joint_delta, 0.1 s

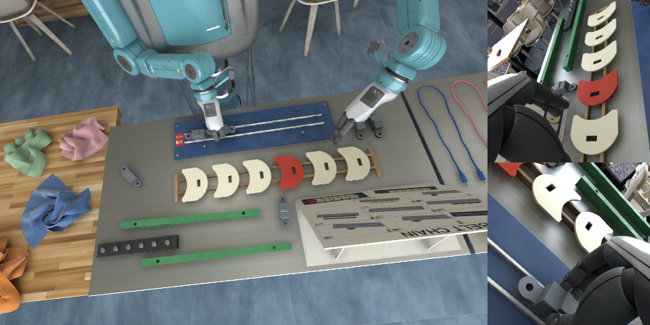R joints 14 2 -55 103 -14 -92 53, 341 15 46, -14 -1 -99, 99 0 -14, 23, tips 15 27 124, 21 64 125, 4 65 125. L joints 40 69 -48 88 103 -55 -52, 452 384 153, 0 0 -100, -59 81 -1, 96, tips 15 12 123, 21 -106 124, 4 -106 125. Torso joints 437. Base. Camera 755 119 736, -38 -5 -93, 11 99 -10

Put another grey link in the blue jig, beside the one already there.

R498503501502501503500485t501514496i500491497m500496499
